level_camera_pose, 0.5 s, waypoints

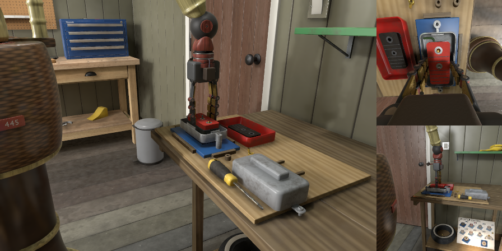R 46 279 846, 0 100 0, -89 0 -45, 56. Base. Camera 377, 0 34 94, 100 0 0
R511570461500600500411500455056 B500500500

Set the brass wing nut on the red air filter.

R511570461500600500411500455070
